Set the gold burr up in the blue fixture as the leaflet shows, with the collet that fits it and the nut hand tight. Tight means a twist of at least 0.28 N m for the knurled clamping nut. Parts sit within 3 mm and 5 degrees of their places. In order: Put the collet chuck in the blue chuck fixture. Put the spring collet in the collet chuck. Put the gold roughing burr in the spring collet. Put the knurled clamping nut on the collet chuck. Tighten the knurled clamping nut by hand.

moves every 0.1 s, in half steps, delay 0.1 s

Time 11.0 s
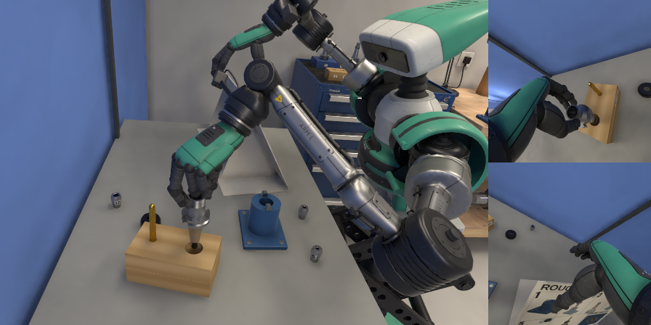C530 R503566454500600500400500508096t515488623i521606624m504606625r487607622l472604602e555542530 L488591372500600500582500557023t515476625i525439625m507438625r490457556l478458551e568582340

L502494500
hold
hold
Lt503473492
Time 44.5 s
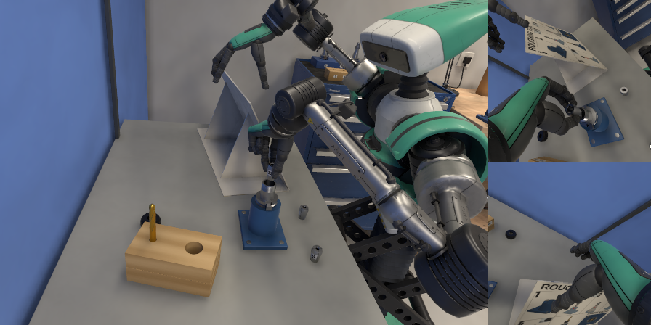C530 R503565454500600500400500508096t515488623i521606624m504606625r487607622l472604602e555542530 L524596410500600500525500403014t517470624i524440625m507442625r490457555l478458550e581583334

L500508500t500483494m499507497
L500508500
L502508500
L502510500
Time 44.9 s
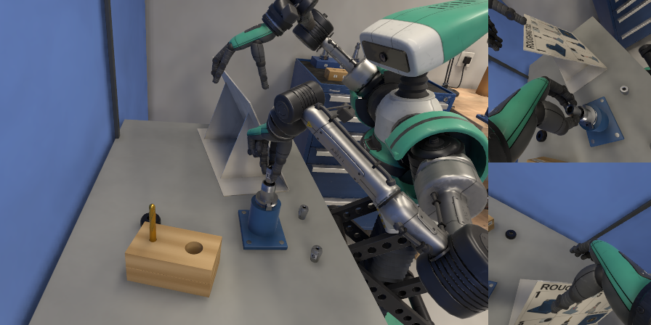C530 R503565454500600500400500508096t515488623i521606624m504606625r487607622l472604602e555542530 L523597410500600500525500403014t517469624i524439625m506441625r490457555l478458550e582583333

L500510500
L500508500
L500508500
L500510500
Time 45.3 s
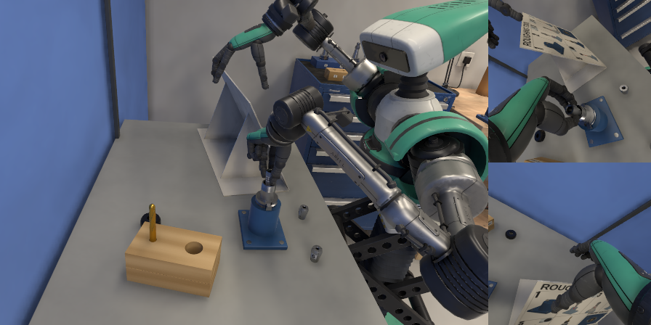C530 R503565454500600500400500508096t515488623i521606624m504606625r487607622l472604602e555542530 L524600410500600500525500403014t516469624i524439625m506441625r490457555l478458550e583583333

L502510500
L502508500
L500498500
L500498500
